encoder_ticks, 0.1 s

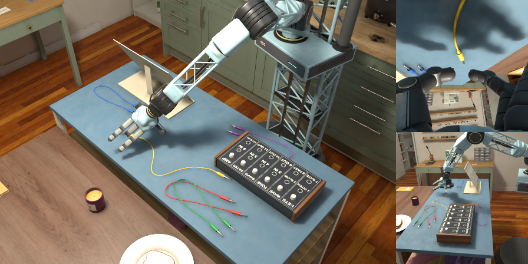R joints -31 62 -35 91 -17 20 6, 873 -55 57, 33 -52 -78, 89 45 8, 23, tips 0 -24 158, 30 124 157, 0 22 160, -30 125 157. Torso joints 591. Base. Camera 1332 1197 1325, -38 -60 -70, -84 54 0
1699,2757,1649,3082,1852,2280,2119,23,0,-24,158,30,124,157,0,22,160,-30,125,157,591,0,0,2048

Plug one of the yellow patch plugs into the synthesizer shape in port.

1704,2765,1650,3077,1852,2276,2119,21,0,-22,158,30,125,157,0,21,161,-30,124,157,591,0,0,2048
